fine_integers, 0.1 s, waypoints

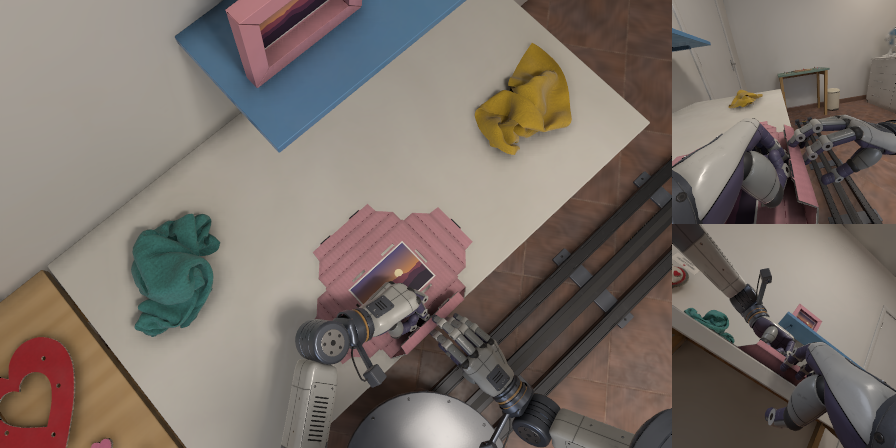R 288 -200 768, 88 6 -48, 48 2 88, 71, tips 15 9 125, 21 81 125, 3 107 126, -12 82 121, -28 86 109. L 340 -198 793, -48 -36 -80, -17 93 -32, 0, tips 21 -44 80, 17 -51 125, 6 -44 74, -10 -40 66, -23 -39 60. Base. Camera 390 -26 1816, 18 -16 -97, -67 -75 0
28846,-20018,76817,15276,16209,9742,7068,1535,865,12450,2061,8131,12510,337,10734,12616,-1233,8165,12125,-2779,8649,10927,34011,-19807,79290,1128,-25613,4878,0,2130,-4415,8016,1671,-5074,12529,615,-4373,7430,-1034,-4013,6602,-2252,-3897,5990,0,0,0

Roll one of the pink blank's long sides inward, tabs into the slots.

29279,-19975,77088,15044,16249,9840,5517,1528,991,12442,2609,11629,11809,582,5680,11777,-1719,11642,11605,-2785,8650,10926,33529,-19774,77299,1193,-25670,4459,0,2129,-4426,7994,1290,-6357,12695,616,-4373,7421,-1033,-4013,6592,-2230,-3881,6066,0,-78,-3
